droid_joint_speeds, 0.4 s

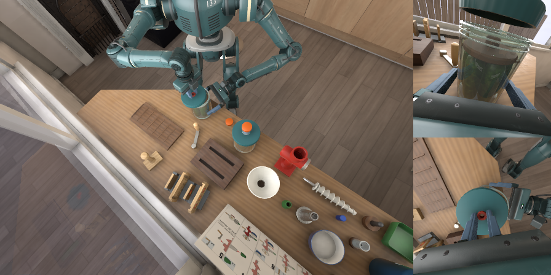R joints 95 17 -80 90 -84 101 -156, 447 -21 185, -2 0 -100, -78 63 2, 21. L joints 25 44 -58 120 -152 15 17, 426 7 49, 53 -82 -21, -84 -55 0, 106. Torso joints 408. Base. Camera 906 170 885, -33 -15 -93, -7 99 -14

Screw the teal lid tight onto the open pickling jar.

[-0.04, -0.05, -0.03, 0.04, -0.03, -0.05, 0.08, 0.90, 0.00, 0.00, 0.00, 0.00, 0.00, 0.00, 0.00, 0.12, 0.000, 0.000, 0.000, 0.000]
